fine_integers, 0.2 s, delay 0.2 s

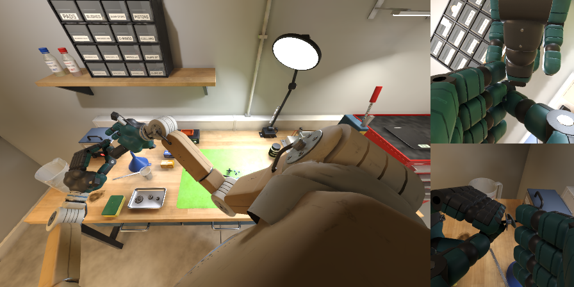R 676 -79 303, 74 52 -44, 62 -78 12, 31, tips 0 -30 180, 43 27 184, 14 27 184, -14 27 184, -43 27 184. L 711 -25 288, 59 -74 33, -23 -54 -81, 0, tips 0 14 179, 43 -5 183, 14 -5 183, -14 -5 183, -43 -5 183. Camera 79 -59 731, 49 -51 -70, -72 -70 1
67554,-7905,30296,-22994,-8950,-15008,3095,0,-2999,18035,4273,2675,18352,1424,2675,18352,-1425,2675,18352,-4273,2675,18352,71091,-2529,28834,-9983,14533,-24662,0,0,1406,17880,4273,-522,18275,1425,-529,18278,-1424,-519,18273,-4273,-518,18273

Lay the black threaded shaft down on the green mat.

67855,-7543,30191,-22995,-8945,-15026,3097,0,-3039,18021,4273,2702,18346,1424,2702,18346,-1424,2702,18346,-4273,2702,18346,71139,-2427,28670,-9849,14564,-24363,0,0,959,17732,4273,-272,18176,1424,-129,18078,-1424,-269,18174,-4273,-269,18174
